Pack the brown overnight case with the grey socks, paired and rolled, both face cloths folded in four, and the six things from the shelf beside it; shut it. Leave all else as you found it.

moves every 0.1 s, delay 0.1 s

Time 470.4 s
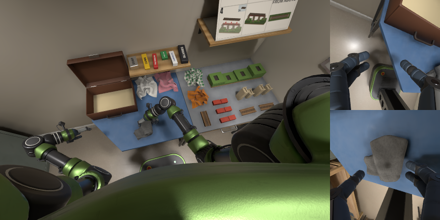C566 R472717323468594488587534535080t500451646i512548647m488548647e551659263 L376709305515591539587469539060t500539645i512462647m488462646e431658241

R507504499498502506500t500504500i500497500m500497500
R510508499496503509500t500502500i500498500m500498500
R510511499495504512500t500503500
R509515499494504514500t500502500i500498500m500498500
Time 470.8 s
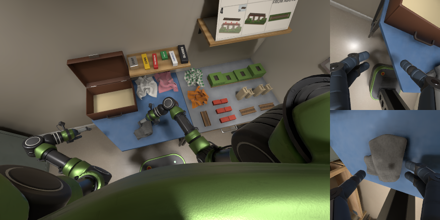C566 R473719323461591486585541532076t500453646i512546647m488546647e552659262 L377709305515591539587469539060t500539645i512462647m488462646e431658241

R507518498494504515500t500503500
R503519498496503511500t500501500m500498500
R499519497t500503500i500498500m500498500
R496516497t500500499i500499500m500499500
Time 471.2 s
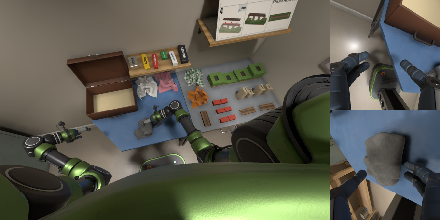C566 R475725322447583482579555525073t500455646i512545647m488545647e552659262 L376709305515591539587469539060t500539645i512462647m488462646e431658241

R495513497
Rt500499500
R499504499
hold
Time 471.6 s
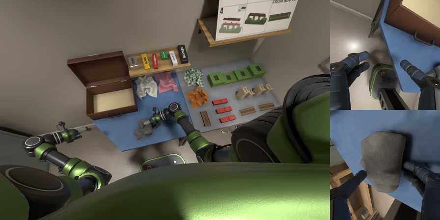C566 R473729321447583482579556525072t500455645i512544647m488544647e551659264 L376709305515591539587469539060t500539645i512462647m488462646e431658241

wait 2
R501500499t500503500i500497500m500497500
R501501500t500504500i500498500m500498500
R501503500t500503500i500497500m500497500
R500503500t500502500
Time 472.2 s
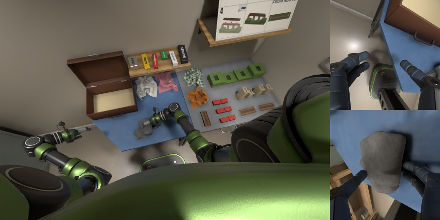C566 R473729321447583482579556525069t500457646i512543647m488543647e551659264 L376709305515591539587469539060t500539645i512462647m488462646e431658241

R500503499t500505499i500495499m500495499
R500503499t500508499i500494499m500494499
R501503499t500510499i500492499m500492499
R501502499t500511499i500492500m500492500
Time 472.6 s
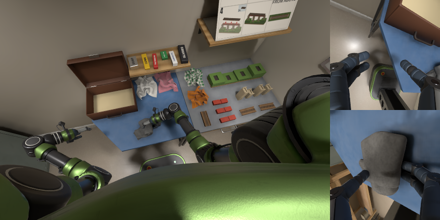C566 R473730322447583482579556525059t500462645i512538646m488538646e551659265 L376709305515591539587469539060t500539645i512462647m488462646e431658241

R501502499t500510499i500492500m500492500
Rt500509499i500492500m500492500
R500501500t500507499i500492499m500492499
R500501500t500507499i500492499m500492499
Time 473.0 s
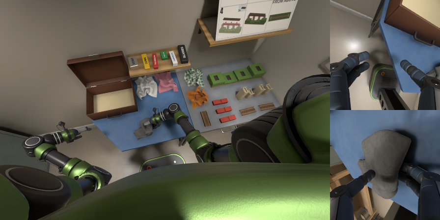C566 R473731321447583482579556525039t500474644i512529646m488529646e551659265 L376709305515591539587469539060t500539645i512462647m488462646e431658241

Rt500506499i500493499m500493499
R501501499501501501500t500506499i500494499m500494499
Ri500495500m500495500
Rt500505500i500495500m500496500
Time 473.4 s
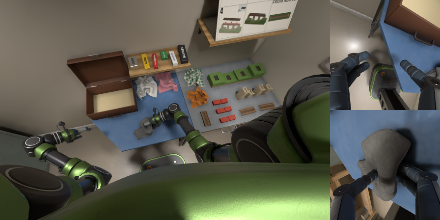C566 R473732322447583483579556525024t500480643i512522645m488521645e550659265 L376709305515591539587469539060t500539645i512462647m488462646e431658241

R501500499500500500500m500496500
Rt500504499i500496499m500496499
Rt500505499i500495499m500495499
Rt500505499
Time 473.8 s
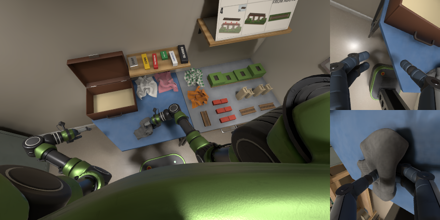C566 R473732321446583483579556525017t500483643i512518645m488518645e551659265 L376709305515591539587469539060t500539645i512462647m488462646e431658241

hold
Rt500505499i500496500m500496500
hold
Rt500506498i500495499
Rm500495499
Rt500506498
hold
Ri500495499
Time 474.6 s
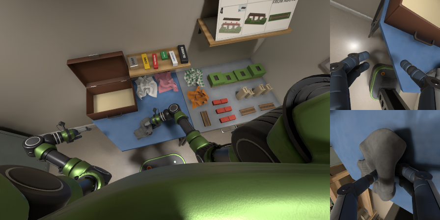C566 R473732321446583483579556525014t500485644i512515646m488515646e551659265 L376709305515591539587469539060t500539645i512462647m488462646e431658241

hold
hold
Rt500507498m500495498
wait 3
R500498499501500497500
R499496499502499494500
R498493498504498489500
R497491498505498485500
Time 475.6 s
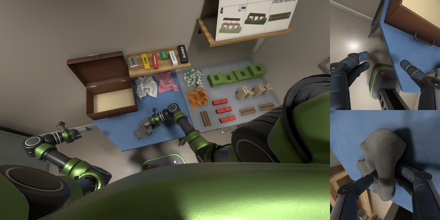C566 R473731321450585484581552526013t500485644i512515646m488515645e551659264 L376709305515591539587469539060t500539645i512462647m488462646e431658241

R496490497506498482500
R495490497506498481500
R494490497507498480500i500494498
R494491497507498480500
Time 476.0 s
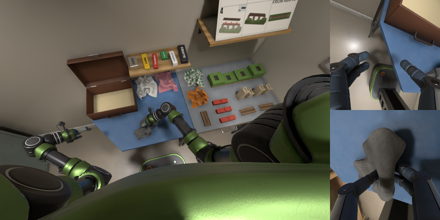C566 R472729321470595489589532531013t500485644i512515646m488515645e551659263 L376709305515591539587469539060t500539645i512462647m488462646e431658241

R494492497508498480500
R494493497508498480500m500495499
R494493497508498480500
R493494496508497481500
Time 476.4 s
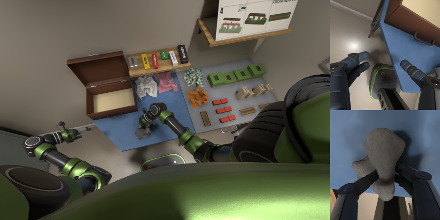C566 R470726320493600498593507536013t500486644i512515646m488515646e549659265 L377709305515591539587469539060t500539645i512462647m488462646e431658241

R493494496508497481500m500494498
R493495495508497480500
R493496496508498480500
R493497495508498480500
